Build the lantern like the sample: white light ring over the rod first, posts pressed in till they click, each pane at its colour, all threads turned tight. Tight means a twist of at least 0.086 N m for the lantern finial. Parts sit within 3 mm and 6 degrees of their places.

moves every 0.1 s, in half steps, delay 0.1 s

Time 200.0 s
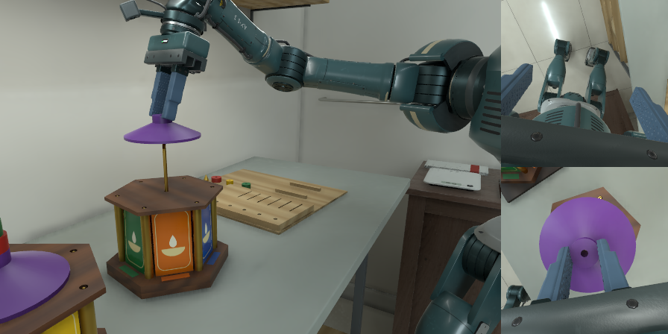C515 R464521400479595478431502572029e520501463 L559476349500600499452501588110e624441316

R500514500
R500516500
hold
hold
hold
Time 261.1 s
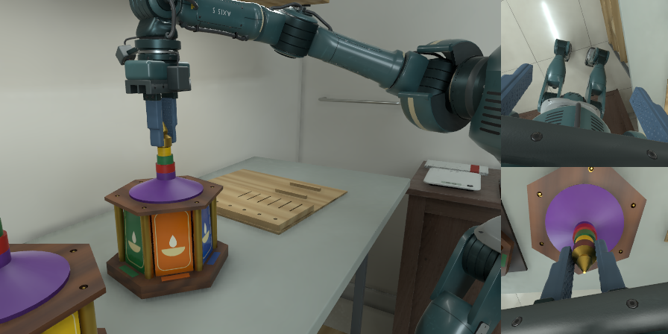C515 R465531400502600500539499592025e522483448 L560476349500600499452501588110e623441315

R501502498500608500500
R501504498500610500500
R501504498500610500500
R501504498500608500500
R501504498500608500500e504490495
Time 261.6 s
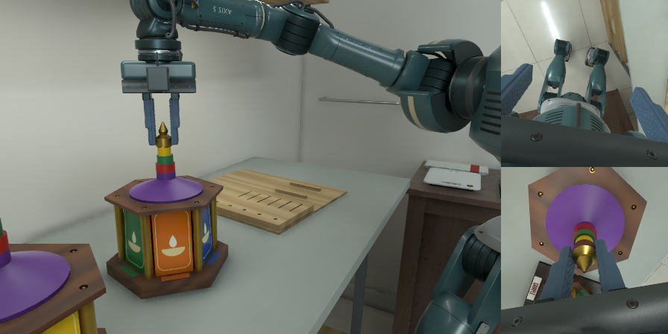C515 R465531400501600501599499515025e522481447 L560476349500600499452501588110e623441315

R501504498500602500500
R501504498500564500500
hold
hold
hold
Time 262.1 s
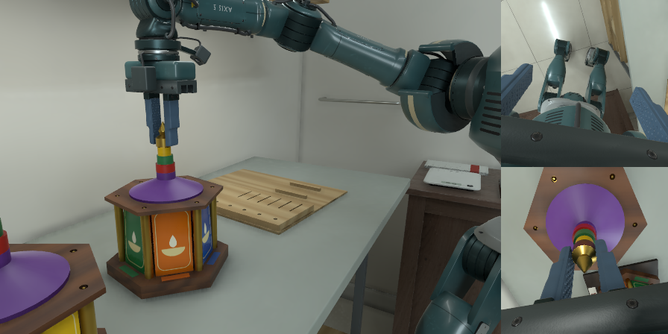C515 R465531400501600501586499448025e523480447 L560476349500600499452501588110e623441315

R501504498500500500510
R501504498500500500508
R499502502
hold
R499498502500474500500
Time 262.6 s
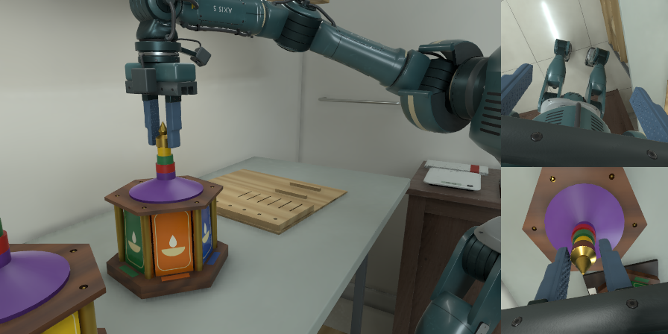C515 R465532400501600501586499448033e523480447 L560477349500600499452501588110e623441315

R500498500500432500500
R501500498500402500500
R500502500500392500500
R500500500500392500500
R500500500500392500500
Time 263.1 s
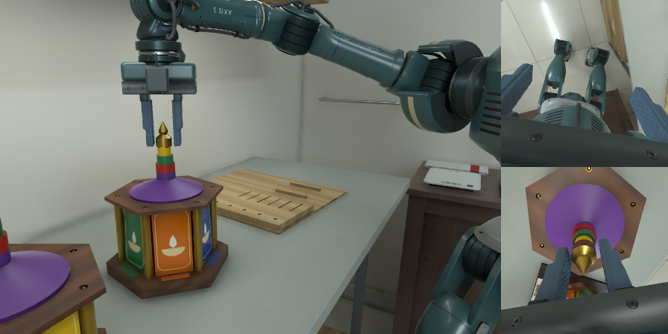C515 R465532400501600501598499520033e522481448 L560476349500600499452501588110e623441315

R500500500500392500500
R500500500500392500500e500500500
R500500500500390500500
R501498498500390500500
R500500500501392498500
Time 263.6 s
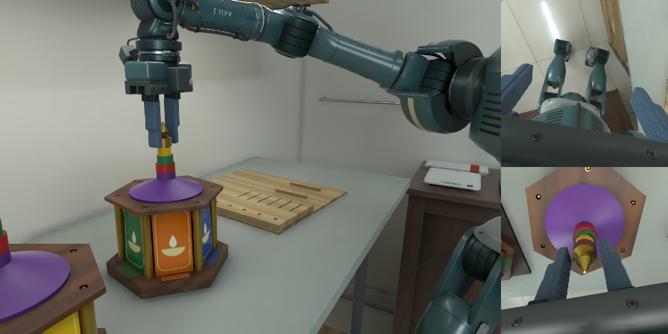C515 R465531400501600500534499594033e522483448 L560477349500600499452501588110e623441315

R500500500500392500500
R501500498498392499500
R500500500500392500500
R499500502500392500500
R500500500500392500500
